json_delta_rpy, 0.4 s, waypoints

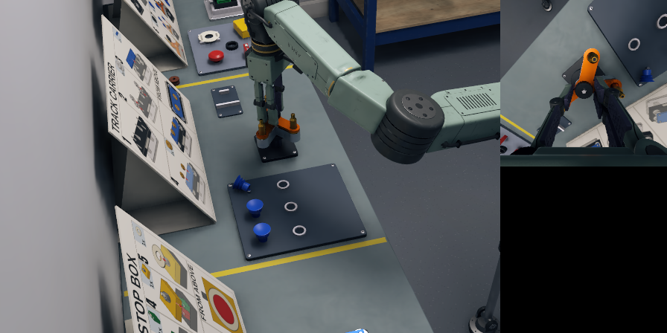R 710 -190 95, 0 0 -100, 66 75 0, 36. Camera 929 915 923, -11 -75 -66, -97 21 -8

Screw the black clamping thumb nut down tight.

{"arm": {"position": {"x": -0.1, "y": 0.1, "z": 0.4}, "rotation": {"roll": 0.0, "pitch": 0.0, "yaw": 20.8}, "grip": 0.00}}
